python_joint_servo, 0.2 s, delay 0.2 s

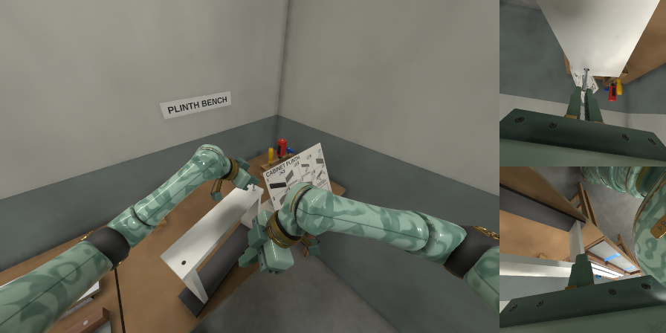R joints 67 27 -76 123 102 -82 10, 295 41 291, -14 56 -82, -97 -24 0, 0. L joints 49 22 -43 100 71 -83 25, 559 43 310, 51 -53 -68, 74 67 3, 9. Torso joints 464. Base. Head 6 36. Camera 117 10 696, 80 9 -59, 11 -99 0
right.servo_j([1.162, 0.471, -1.327, 2.149, 1.789, -1.432, 0.173])
right.gripper.move(0.000)
left.servo_j([0.858, 0.391, -0.748, 1.737, 1.243, -1.444, 0.441])
left.gripper.move(0.009)
torso.move(0.464)
base.move(0.000, 0.000, 0.000)
head.move(0.109, 0.636)

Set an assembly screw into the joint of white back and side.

left.servo_j([0.848, 0.390, -0.750, 1.733, 1.234, -1.431, 0.431])
left.gripper.move(0.000)
